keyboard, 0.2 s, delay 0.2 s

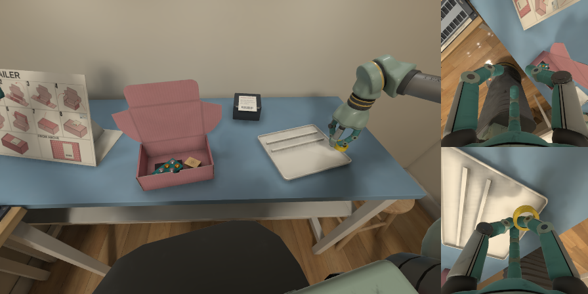R 394 441 450, 0 100 0, 22 0 -97, 2, tips 0 -8 146, 10 6 147, -7 4 145. L -401 167 262, -5 99 17, 9 -16 98, 44, tips 0 30 147, 25 -15 147, -26 -15 147. Base. Head -15 46. Camera 511, 0 72 70, 100 0 0

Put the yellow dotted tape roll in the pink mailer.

R> a20 r16 s3 x2 index 1 -1 0 middle -1 1 1
